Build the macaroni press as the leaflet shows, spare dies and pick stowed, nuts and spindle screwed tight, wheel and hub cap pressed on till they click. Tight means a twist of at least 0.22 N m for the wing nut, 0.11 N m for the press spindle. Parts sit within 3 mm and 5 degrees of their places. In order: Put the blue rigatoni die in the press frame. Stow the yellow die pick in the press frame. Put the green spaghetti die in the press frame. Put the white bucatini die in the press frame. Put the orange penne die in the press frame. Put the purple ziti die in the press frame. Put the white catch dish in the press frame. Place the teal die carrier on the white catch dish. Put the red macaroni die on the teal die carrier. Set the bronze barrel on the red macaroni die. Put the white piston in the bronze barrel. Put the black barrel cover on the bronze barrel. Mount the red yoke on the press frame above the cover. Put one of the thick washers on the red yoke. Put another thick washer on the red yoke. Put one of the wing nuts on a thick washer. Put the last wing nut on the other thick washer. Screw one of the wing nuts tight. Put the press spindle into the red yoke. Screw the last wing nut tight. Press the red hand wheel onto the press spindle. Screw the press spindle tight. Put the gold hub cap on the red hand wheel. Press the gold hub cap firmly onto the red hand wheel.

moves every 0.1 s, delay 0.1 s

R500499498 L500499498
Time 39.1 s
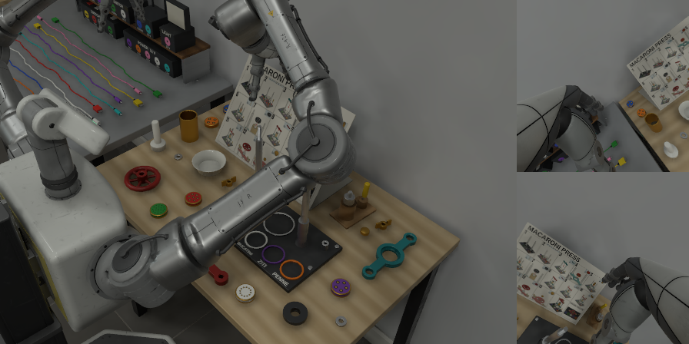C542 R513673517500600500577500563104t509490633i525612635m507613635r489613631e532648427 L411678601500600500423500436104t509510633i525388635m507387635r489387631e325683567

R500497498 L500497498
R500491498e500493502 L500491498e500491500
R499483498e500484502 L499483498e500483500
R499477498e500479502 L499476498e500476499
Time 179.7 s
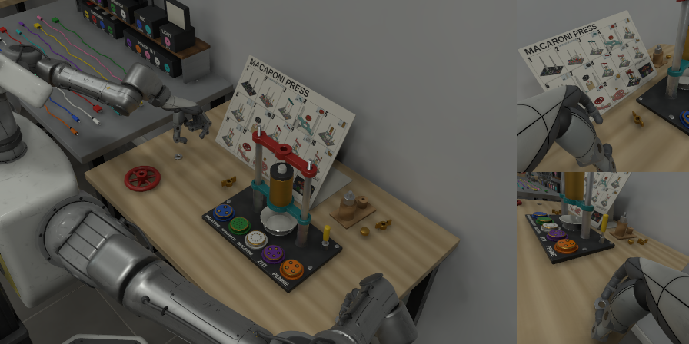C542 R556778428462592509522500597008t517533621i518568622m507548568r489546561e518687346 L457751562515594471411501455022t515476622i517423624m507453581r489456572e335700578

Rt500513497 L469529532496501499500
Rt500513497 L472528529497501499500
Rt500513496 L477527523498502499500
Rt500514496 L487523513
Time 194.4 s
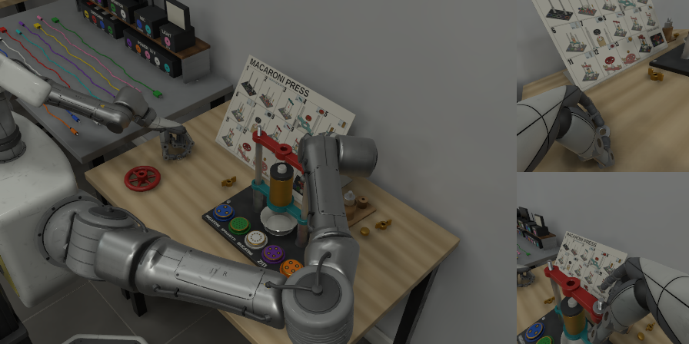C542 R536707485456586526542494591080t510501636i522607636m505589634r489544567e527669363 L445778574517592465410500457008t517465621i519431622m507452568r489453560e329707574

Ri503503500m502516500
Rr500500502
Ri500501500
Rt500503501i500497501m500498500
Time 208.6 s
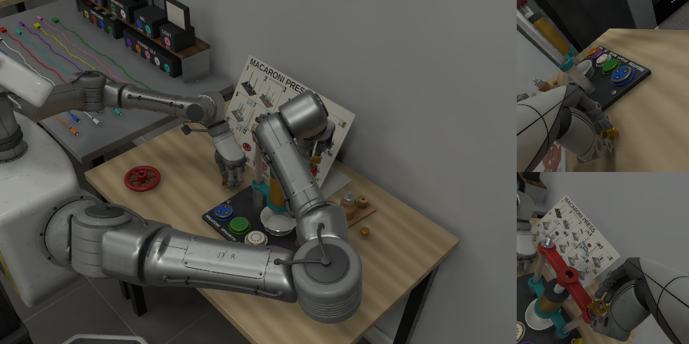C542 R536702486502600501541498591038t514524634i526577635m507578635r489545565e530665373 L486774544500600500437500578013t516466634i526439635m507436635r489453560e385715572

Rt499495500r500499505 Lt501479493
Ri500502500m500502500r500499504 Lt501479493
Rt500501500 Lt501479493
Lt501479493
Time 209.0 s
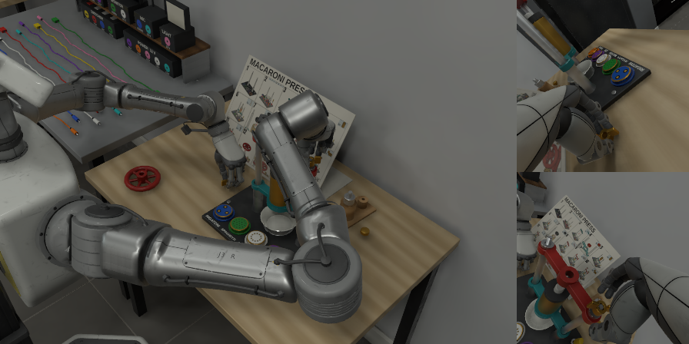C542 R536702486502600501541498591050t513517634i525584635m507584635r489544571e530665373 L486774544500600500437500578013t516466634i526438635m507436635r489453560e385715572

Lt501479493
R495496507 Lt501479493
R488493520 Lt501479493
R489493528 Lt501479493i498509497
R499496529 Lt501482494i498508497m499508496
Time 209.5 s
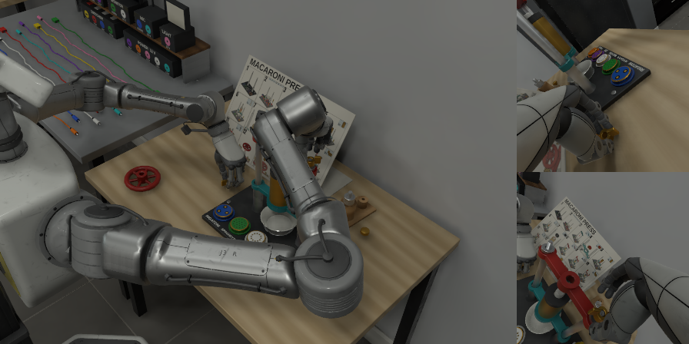C542 R533700491501600501541498591050t513517634i525584635m507584635r489544571e533666381 L486774544500600500437500578013t516466634i526439635m507436635r489453560e385715572

R511498522 Lt501480494i498509497m499509496
R521499512t501504500 Lt501479493
R524499499 Lt501479493
R521499486t501505500 Lt501480493
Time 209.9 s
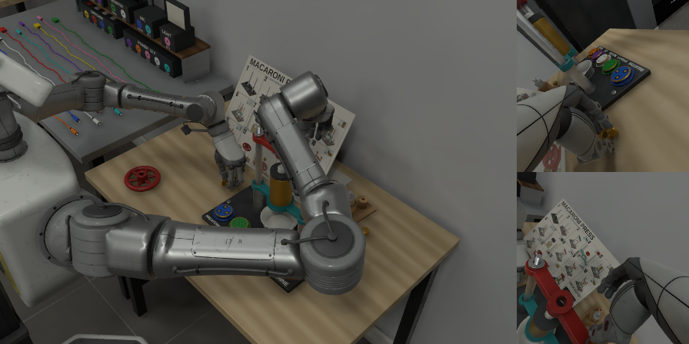C542 R539700499501600501541499591051t513516634i525584635m507584635r489544571e534668387 L485774544500600500437500578012t516466634i526438635m506436635r489453560e385715572

R512500477 Lt501480493
R499500472 Lt501480493i497510496
R487500477t499497500 Lt501480493
R477500486t499494500e496494488 Lt501480493
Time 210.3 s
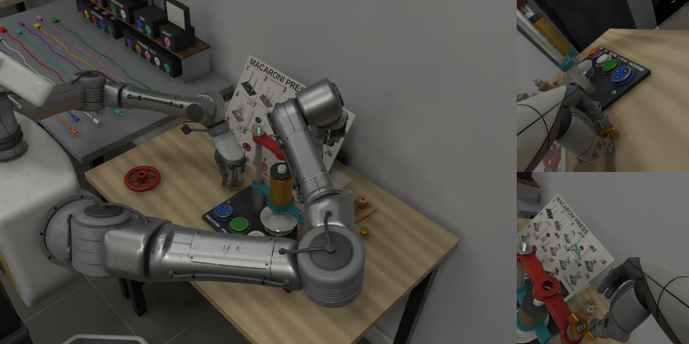C542 R543700490502600501541498591044t514524634i525584635m507584635r489544571e532666377 L486774544500600500437500578012t516465634i526438635m506437635r489453560e385715572

R473500500500500500500t499493500 Lt501480493e503498500
R476499514 Lt501480493
R486499523t499497500 Lt501480493
R498500526 Lt500480493
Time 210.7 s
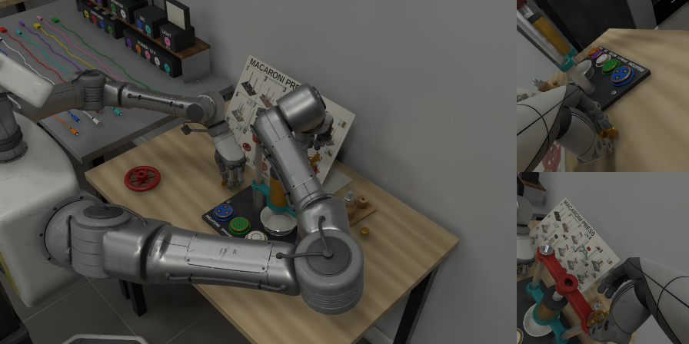C542 R533700491502600501541498591052t513515634i525584635m507584635r489544571e533666381 L486774544500600500437500578012t516465634i526438635m506437635r489453560e385715572

R511499521t500502500 Lt500480493
R521499512t501504500 Lt500480493
R524499500t501506500 Lt500480493
R523499486 Lt500480493i498511496
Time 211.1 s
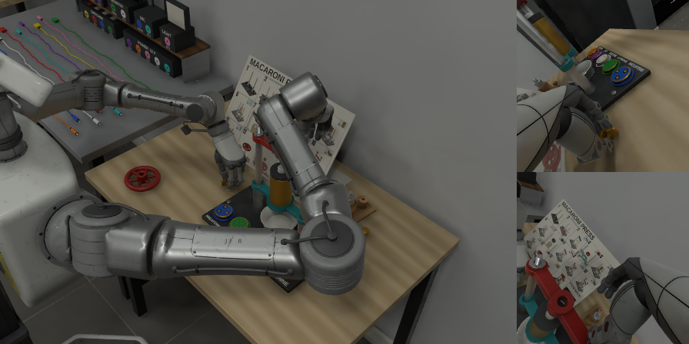C542 R539700499501600501542499591052t513515634i525584635m507584635r489544571e534667387 L485774544500600500437500578012t516465634i526437635m506437635r489453560e385715572

R513499477 Lt500480493
R500500472 Lt500480493
R487500476 Lt500480493
R477500486t499495501 Lt500480493
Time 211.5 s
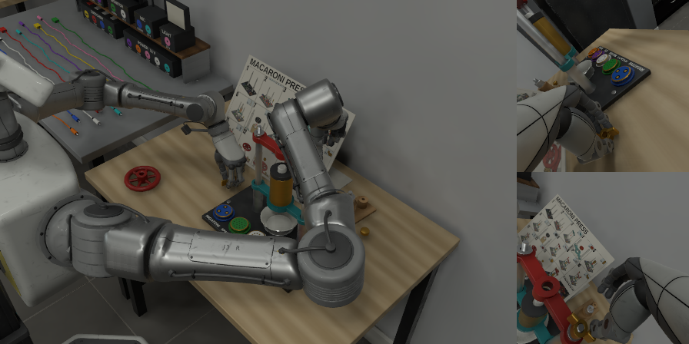C542 R543700490502600501542498591046t514522634i525584635m507584635r489544571e531666377 L486774544500600500437500578012t516465634i526438635m506437635r489453560e385715572

R474500499t499495501 Lt500480493
R476499513t499496500 Lt500480493
R485499522 Lt500480493
R497499527 Lt499480493
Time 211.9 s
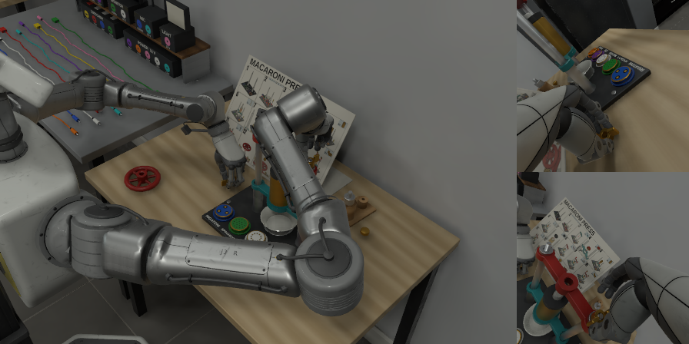C542 R533700491502600501541498591053t513515634i525584635m507584635r489544571e533667381 L486774544500600500437500578012t516465634i526438635m506437635r489453560e385715572

R510499522 Lt499480493
R521499513t501504500 Lt499480493
R524499500t501505500 Lt499480493
R522500487t501505500 Lt499481493
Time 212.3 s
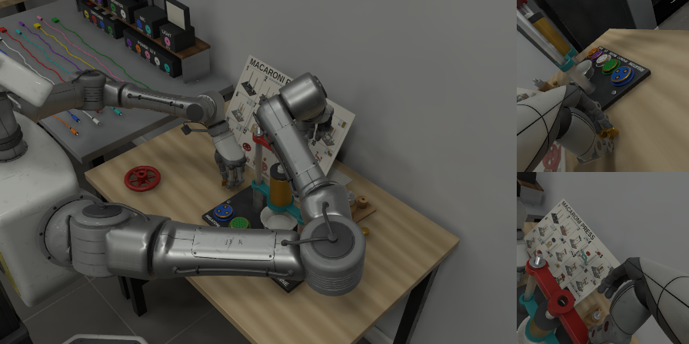C542 R539700499501600501541499591053t513515634i525584635m507584635r489544571e534668387 L486774544500600500437500578012t516465634i526438635m506437635r489453560e385715572

R514500477t501504500 Lt499481493
R501500472e494494474 Lt499481493
R487500476t500498500e494493478 Lt499481493
R477500485t499495500 Lt499480493
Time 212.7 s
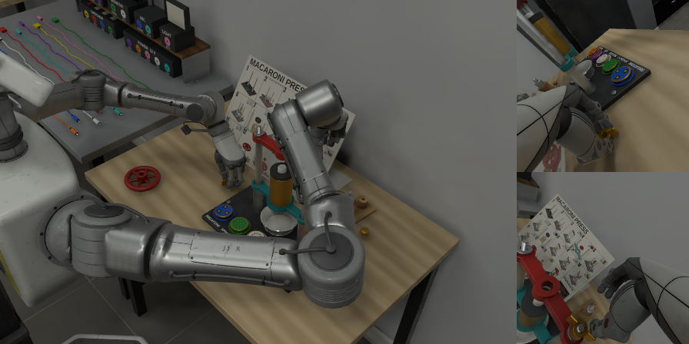C542 R543700490502600501542498591044t514524634i525584635m507584635r489544571e531666377 L486774544500600500437500578012t516465634i526438635m506437635r489453560e385715572

R474500499t499494500 Lt499480493
R476499512t499495500 Lt499480493
R484499522t499497500 Lt499480493
R497499527 Lt499480493
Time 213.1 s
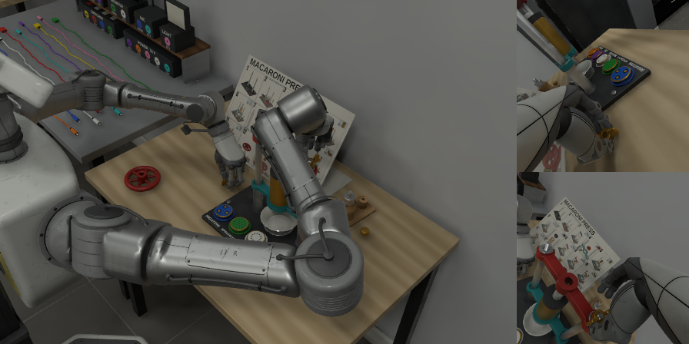C542 R533701491502600501541498591052t513516634i525584635m507584635r489544571e533667381 L486774544500600500437500578012t516465634i526438635m506437635r489453560e385715572

R510499523 Lt499481493
R520499514t501504500 Lt499481493
R524499500 Lt498481493
R522499487t501506500 Lt498481493
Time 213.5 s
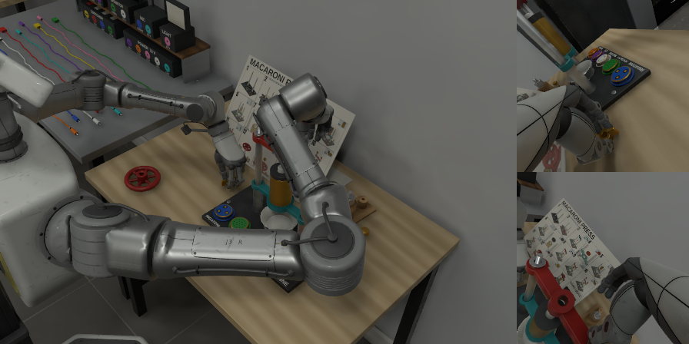C542 R539701499501600501541499591053t513515634i525584635m507584635r489544571e534668387 L486774544500600500437500578012t516465633i526438635m506437635r489453560e385715572

R514499478 Lt498481493
R501500473t500501501 Lt498481494
R488500476t500498501 Lt498481494
R478500484t499495501 Lt498481493
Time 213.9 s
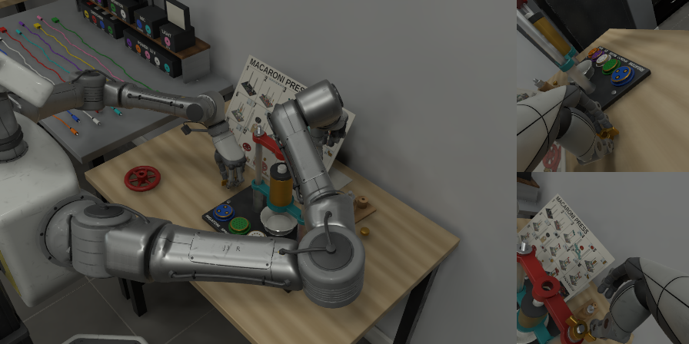C542 R543701490502600501542498591044t514524634i525584635m507584635r489544571e532667377 L486774544500600500437500578012t516465633i526438635m506437635r489453560e385715572

R474500498t499494500e500497500 Lt498480493
R475499512t499494500 Lt498480493
R483499521 Lt498480493
R494500524 Lt498480493
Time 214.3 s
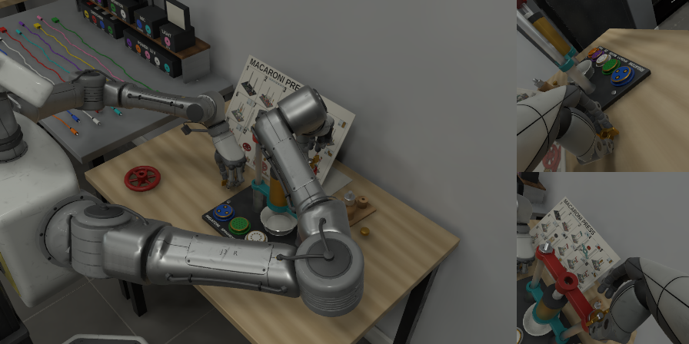C542 R533701491502600501541498591052t513515634i525584635m507584635r489544571e533666381 L486774544500600500437500578012t516465633i526438635m506437635r489453560e385715572

R505499521 Lt498480493
R512499515t501504500 Lt498480493
R514499508t501507499 Lt498480493
R515499502t502511499 Lt498481493
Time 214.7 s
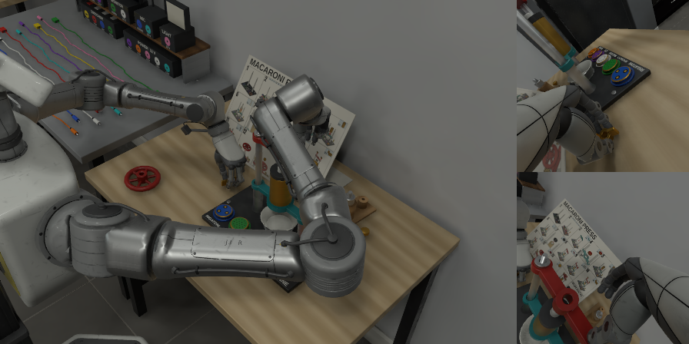C542 R535701499501600501542499591059t512508634i525584635m507584635r489544571e534668388 L485774544500600500437500578012t516465633i526438635m506437635r489453560e385715572

R514499499t502514499 Lt498481493
R513499498t503517499 Lt497481493
Rt503520499 Lt497481493
Rt504522499 Lt497481494
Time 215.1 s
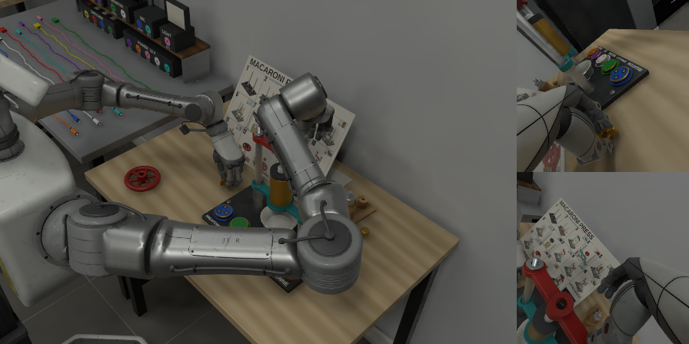C542 R537701499501600501543498590061t511506634i525584635m507584635r489544571e534668388 L485774544500600500437500577012t516465633i526438635m506437635r489453560e385715572

Rt504524499 Lt497481494
Rt504526498 Lt497481493
R509499498t502512500i500499500m500499500 L501498499t497480493
R505499499t501513500i500496500m500496500r500500498 L501489499t497480493
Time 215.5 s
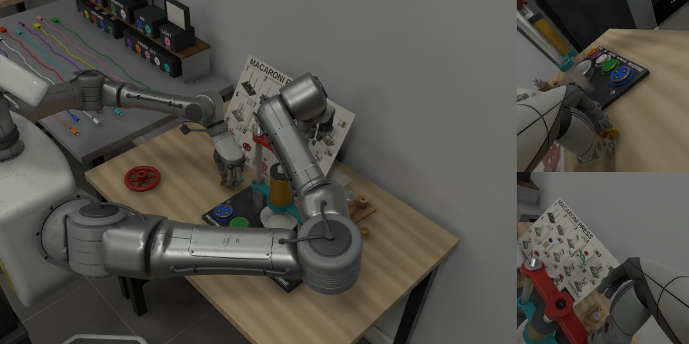C542 R537701499501600501544499590059t512509634i525584635m507584635r489544571e534668388 L485774544500600500437500578012t516465633i526438635m506437635r489453560e386715572

R501498500t502509500i500504500m500503500r500499500 L502478498500499500500t497481493
R497498500t502511499r500500501 L504464495500495500500t497481493
R495496500t502513499i500505500m500505500r500500501 L506453493500491500500t497481493
R496488500t502513499 L508447491500487500500t497481494
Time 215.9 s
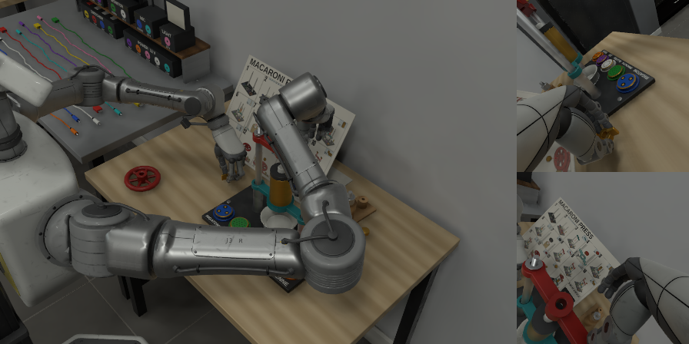C542 R536701499501600501543498590060t512510634i525587635m507586635r489543571e534668388 L487763543500600500433500574012t516465633i526438635m506437635r489453560e385708574

R498481500t502510500 L510446489500485500500t497481494
R502476500500498500500t501507500 L511445489500484500500t497481494
R506479502500497500500t500498500 L511445489500483500500t497481493
R517491507500493500500t499494500 L511446489500482500500t497480493e514473502
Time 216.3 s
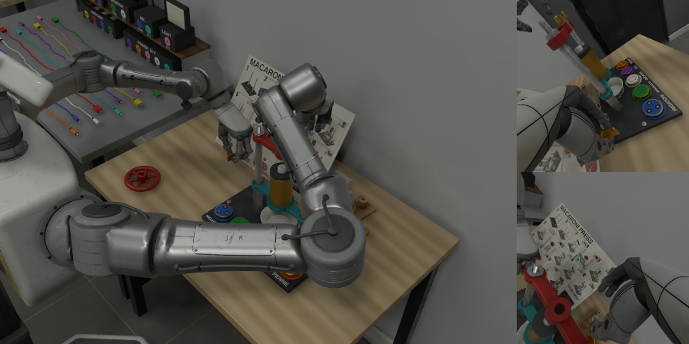C542 R537693500501600501541498591049t514522634i525587635m507587635r489544571e534664390 L491740539500600500418500557012t516466634i526438635m506437635r489453560e388698576

R527507512500488500500 L512446489500482500500t497481493e517472500
R533523514500485500500t499496500 L513446489500482500500t496481493e519471498
R533533514500484500500 L513446488499482500500t496481493e520471496
R529540511500484500500 L514446486500482500500t496481493e524468493
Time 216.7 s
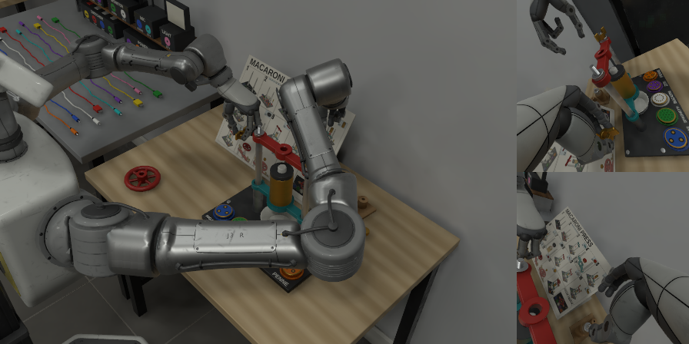C542 R549699505500600501523499597055t513515633i525587635m507587635r489544571e535670395 L497716534500600500406500533012t516465633i526438635m506437635r489453560e396685576

R526543509500484500500 L514448483500481500500t496481494
R523545507500485499500 L514453476500482500500t496481494
R521546507500485499500 L515461470500483499500t496481494
R520547506500485499500 L512480469500487499500t496481493
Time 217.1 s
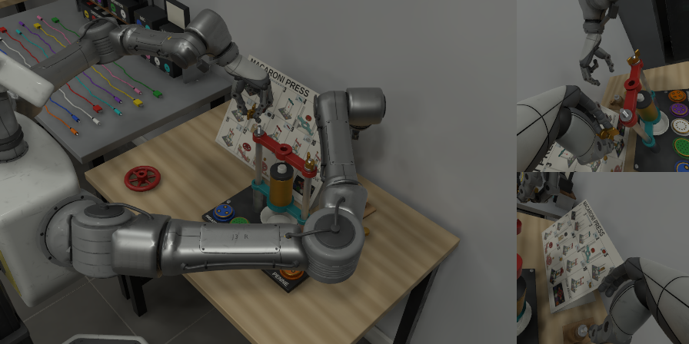C542 R560718509500600500500500600056t513515633i525587635m507587635r489544571e535680402 L504695526500600500400500506012t516466634i526438635m506437635r489453560e408672570

R518546506500486499500e497522524 L508498474500492500500t496481493
R513544505500489499500 L503509485t496481493
R509538504500491499500 L500511495t496481493
R504528501 L498507500500500499500t496481493
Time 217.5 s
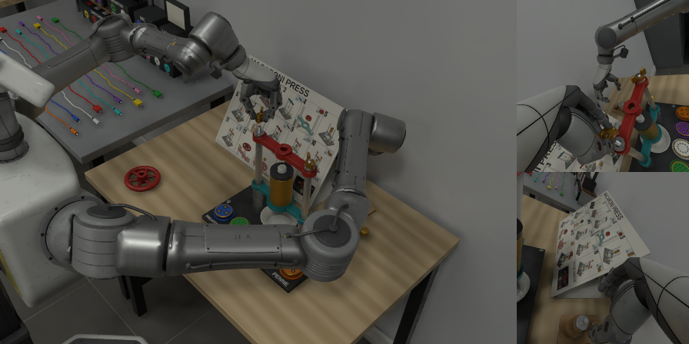C542 R568738512500600500481500598056t513515633i525587635m507587635r489544571e534689411 L507695516499600500400499495012t516465633i526438635m506437635r489453560e414672567

R500516500 L498502500t496481494
R499506499500500499500 Lt496481494
Lt496481494
Lt496481493
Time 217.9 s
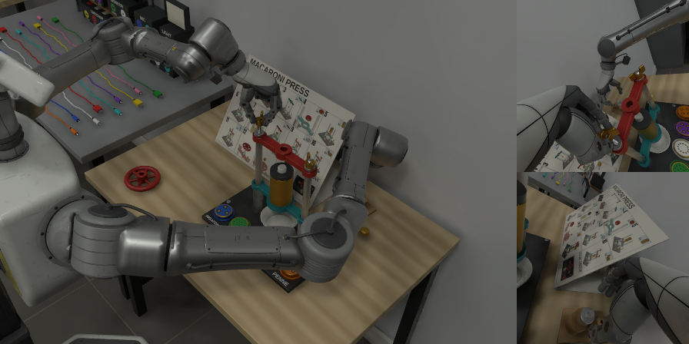C542 R569745512500600500478500597056t513515633i525587635m507587635r489544571e534692411 L507696516500600500400500495012t516466634i526438635m506437635r489453560e414673567

Lt496481493
Lt495481493
Lt495481493
R498504500t501504500i500496500m500497500 L498501500t495481493
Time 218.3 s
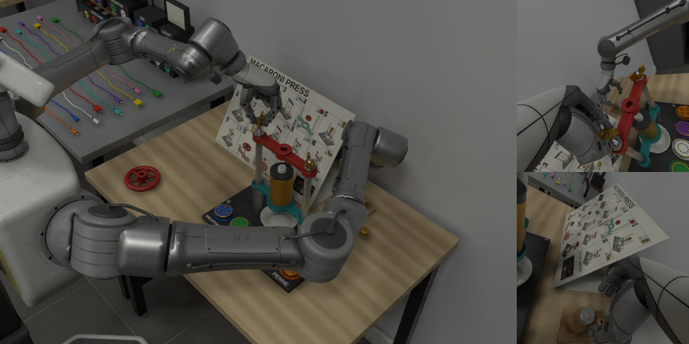C542 R569745512500600500478500597056t513515633i525587635m507587635r489544571e534692412 L507697516500600500400500495012t516465633i526438635m506437635r489453560e414673567

R498512500t501505500i500495500m500495500 L497505500501500500500t495481494
R498520500i500495500 L497508500t495481494
R498526501t501504501i500495500m500495500 L498510500501500500500t495481494
R498524500i500495500m500496500 L499508500t495481493
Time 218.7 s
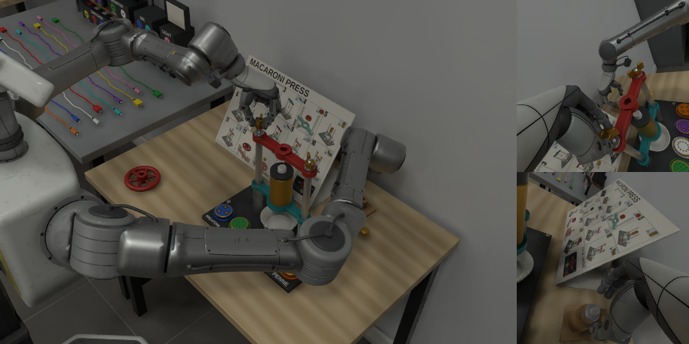C542 R569753512500600500478500597045t514520634i525581635m507582635r489544571e533696413 L507700517500600501400500495012t516466634i526438635m506437635r489453560e413675567

R499517499500500500500t500503500i500495500m500496500 L499505500t495481493
R498508499t501504500i500495500m500496500 L498503500t495481493
R498502500t501504500i500495500m500496500 Lt495480493
Rt501504500i500495500m500496500 Lt495480493
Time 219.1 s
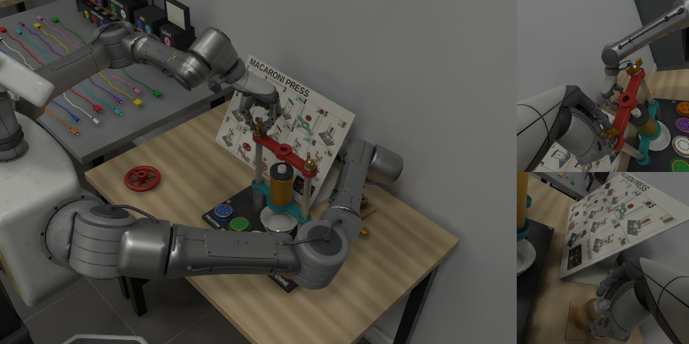C542 R569758512500600500478500597035t514524634i525575635m507576635r489544571e532699413 L507702517500600501400500495012t516466633i526438635m506437635r489453560e413676567

Rt501504500i500495500m500496500 Lt495481493
Rt501504500i500495500m500496500 Lt495481493
Rt501504500i500495500m500496500 Lt495481493
Rt500499500i500495500m500496500 Lt495480493
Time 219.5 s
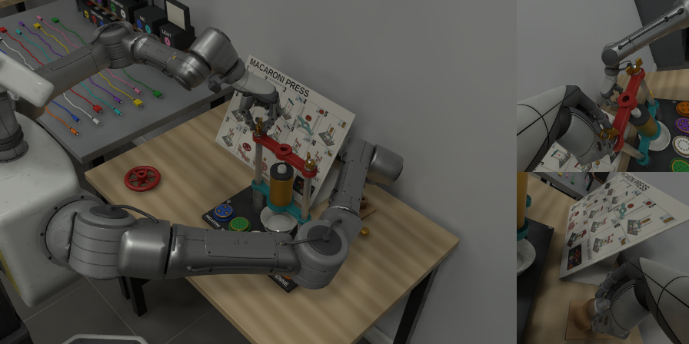C542 R569758512500600500478500597026t515528634i526569636m507571635r489544571e532699413 L507702517500600501400500495012t516466633i526438635m506437635r489453560e413676567

Ri500500499m500496500 Lt495480493
Ri500501500m500496501 Lt494480493
Ri500501500m500495500 Lt494481493
Rt501507499i500497500m500499499 Lt494481493
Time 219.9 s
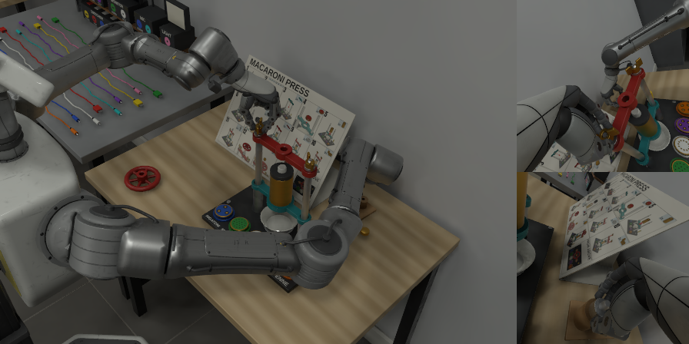C542 R569758512500600500478500597027t514526634i526570636m507567636r489544571e532699413 L507702517500600501400500495012t516466633i526438635m506437635r489453560e413676567

Rt501513497i499493498m500497497r500500497 Lt494481493
Rt502518496i499492498m500495497 Lt494480493
Rt501515496m500493497r500500497 Lt494480493
Rt501515497r500500497 Lt494481494m500507497
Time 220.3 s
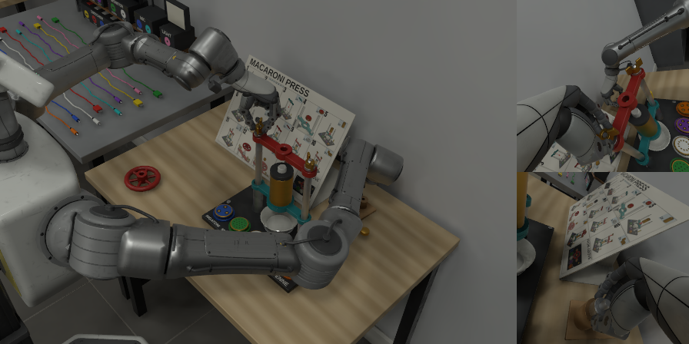C542 R569758512500600500478500597023t515529634i526568635m507568635r489544568e532699413 L507702517500600501400500495012t516466633i526438635m506437634r489453560e413676567

Rt501514497i499492498r500500497 Lt497491498i499505499m500504499
Rt501514497r500500497 L498499500t500501500i500499500m500501500
Rt501514496r500501497 Lm500499500
Rt501515496r500501497
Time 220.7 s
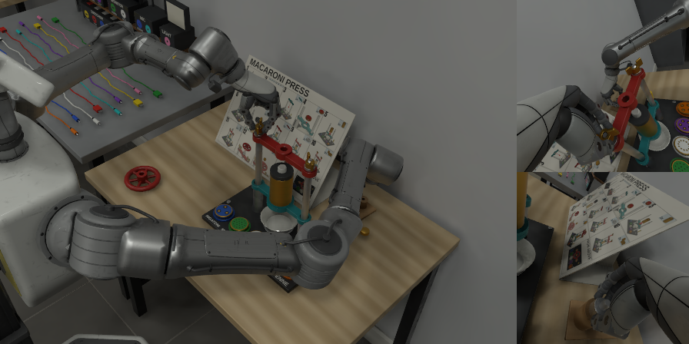C542 R569758512500600500478500597023t515529634i526567636m507568635r489544564e532699413 L507702517500600501400500495015t516468634i526437635m506436635r489453560e413676567

Rt501515496r500501497 Lt500500499i500499500m500499500
Rt501514496 Lt500501500i500499500m500498500
Rt501514496r500501498 Lt499505500i500494500m500494500r500501501
Rt501514496 Lt499509501i500486500m500488500r500502505
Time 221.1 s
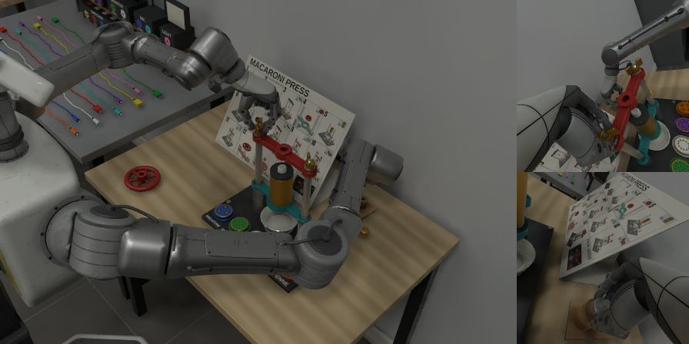C542 R569758512500600500478500597023t515529634i526567636m507568635r489545561e532699413 L507702517500600501400500495019t515469633i526435635m506433635r489453560e413676567

Rt501514496r500501499 Lt498511500i499485499m500486500r500503507
Rt501514497 Lt498511500i499487500m500488500r500503507
Rt501514497 Lm501492500r500501506
Rt501514497 Lt499503500
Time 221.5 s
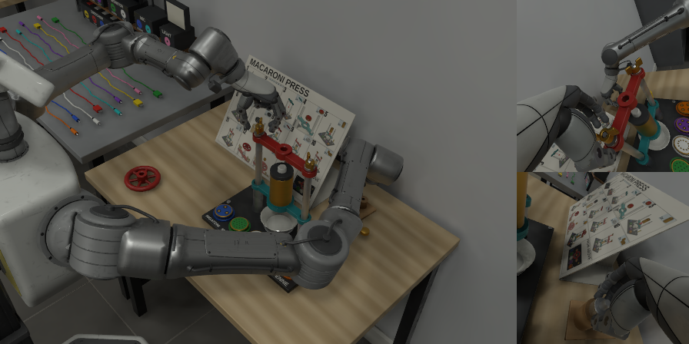C542 R569758512500600500478500597023t515529634i526567636m507568635r489546560e532699413 L507702517500600501400500495048t513482634i525418635m506418635r489457569e413676567

Rt501515496
Rt501515496 Li500499500r500500501
Rt501515496
Rt501515496
Rt501515496 L504496505
Rt501514496 L513494514
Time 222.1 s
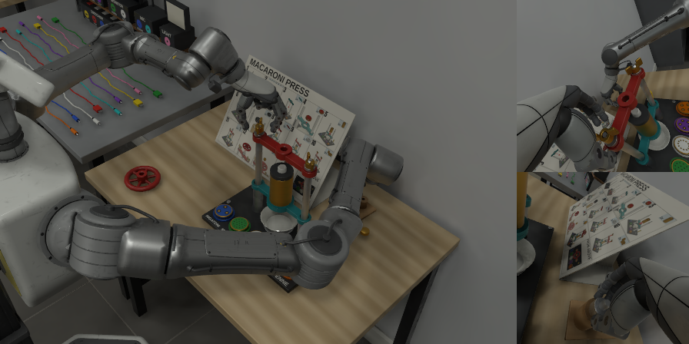C542 R569758512500600500478500597023t515529634i526567636m507568635r489546560e532699413 L508701517500600501400500495050t513483634i525416635m507416635r489456571e413676567

Rt501514496 L521494514
Rt501514496 L526497508
Rt501515497 L524499495
Rt501515497 L518499483t501497500
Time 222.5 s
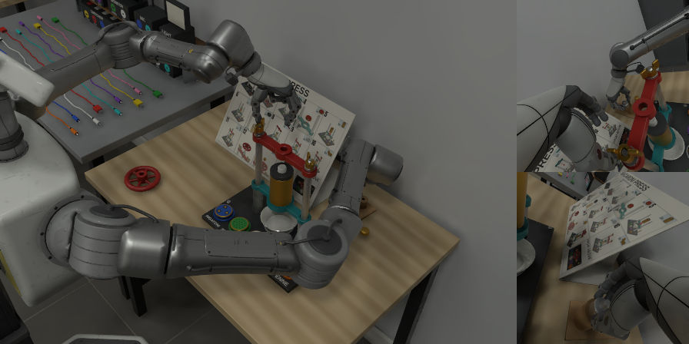C542 R569758512500600500478500597023t515529634i526567636m507568635r489546560e532699413 L518700521499600501400499495054t513486634i525416635m507416635r489456571e419674563

Rt501515497 L506499475t501495500
Rt501515496 L493499471t501495500
Rt501514496i498492497 L481500479
Rt501514496 L473500491e488500510
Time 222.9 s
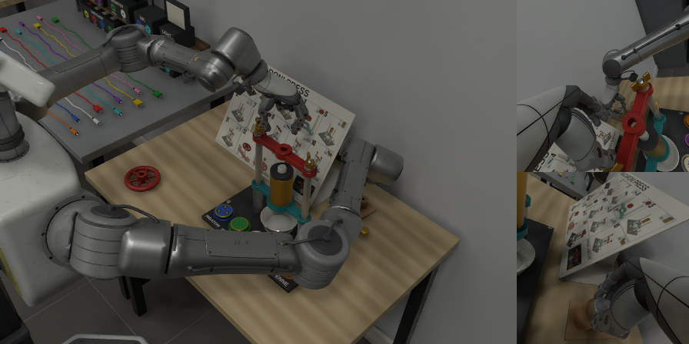C542 R569758512500600500478500597023t515529634i526567636m507568635r489546560e532699413 L518700511500600502400500496047t514479634i525416635m507416635r489456571e422674560

Rt501514496 L473500507t500502501e482502515
Rt501514497 L479499519t499504501e481504515
Rt501515497 L491499525e486504510
Rt501515497 L505500525t499505500e494500504
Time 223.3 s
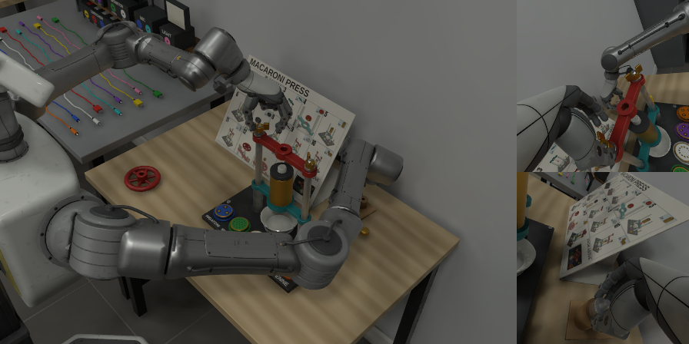C542 R569758512500600500478500597023t515528634i526567635m507568635r489546560e532699413 L510700517500600501400500495048t513480634i525416635m507416635r489456571e415675566

Rt501515496 L517500518e505500497
Rt501515496 L524499507
Rt501515496 L523499493
Rt501515496 L517499481t501496500
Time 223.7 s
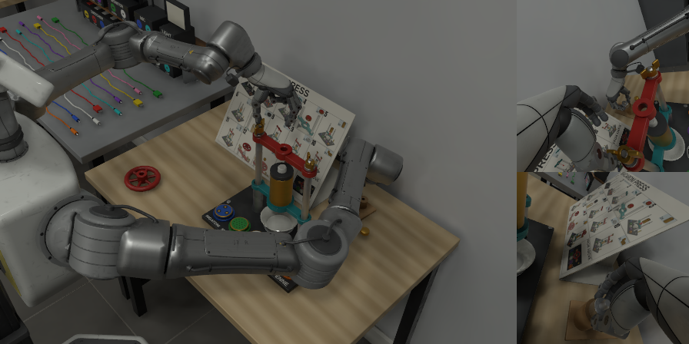C542 R569758512500600500478500597023t515529634i526567635m507568635r489546560e532699413 L519701520499600501400499495055t512487634i525416635m507416635r489456571e419674562

Rt501515496 L504499474t501494500
Rt501515496 L490500470t501495500
Rt501515497 L478499481
Rt501514497 L472500494
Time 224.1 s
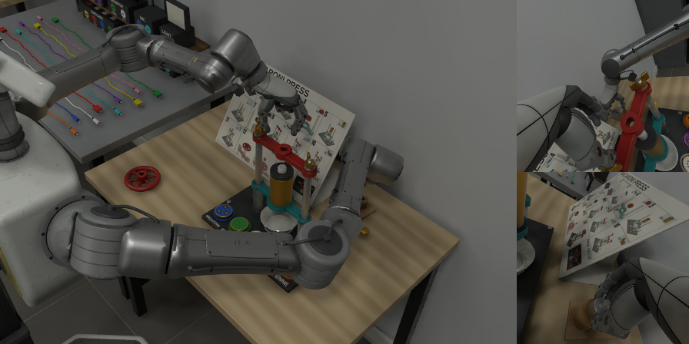C542 R569758512500600500478500597023t515529634i526567635m507568635r489546560e532699413 L517701510500600502400500496047t514479634i525416635m507416635r489456571e422674560

Rt501514497 L474500509t500502500
Rt501515496 L481500521t499504500
Rt501515496 L494499526
Rt501515496i499493498 L508499525t499505500
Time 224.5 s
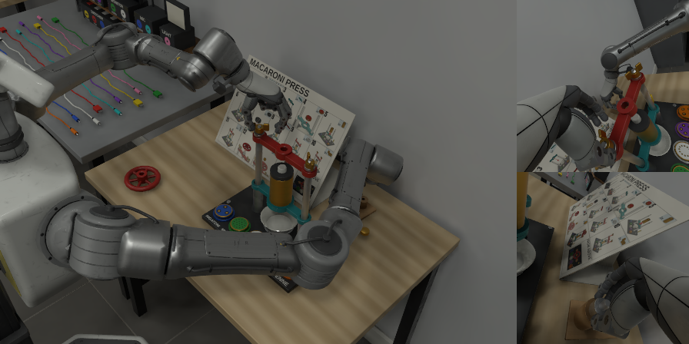C542 R569758512500600500478500597023t515529634i526567635m507568635r489546560e532699413 L510701517500600501400500495049t513481634i525416635m507416635r489456571e415676566

Rt501515496 L519499515
Rt501515496 L525499503
Rt501515496 L522499490
Rt501514496 L514500478t501495499e518496485
